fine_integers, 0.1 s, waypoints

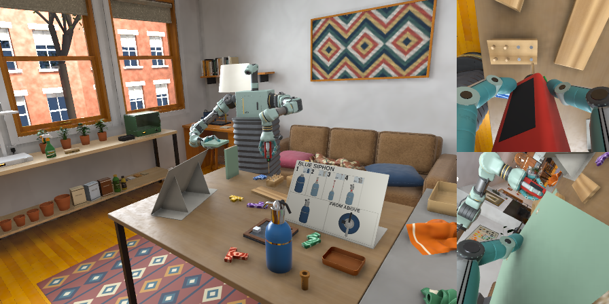R 493 -91 227, 19 98 0, 0 0 -100, 8, tips 0 -21 145, 3 6 145, -5 6 142. L 600 309 205, 0 0 -100, 94 33 0, 40, tips 0 26 145, 26 -15 145, -24 -14 145. Base. Camera 2261 911 705, -85 -45 -26, -45 89 -7
49326,-9098,22673,-15687,1521,-1488,818,0,-2080,14498,342,613,14531,-544,646,14204,60016,30946,20471,18137,25611,7,4032,0,2628,14544,2612,-1509,14539,-2413,-1425,14532,0,0,0

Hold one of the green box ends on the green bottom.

49322,-9162,22809,-15654,1575,-1444,4579,0,1870,11608,-3673,-2066,9049,2825,-1665,10040,60060,30963,20435,18173,25635,-62,2569,100,-566,12835,-2498,800,9738,2674,701,9932,-8,-3,-4
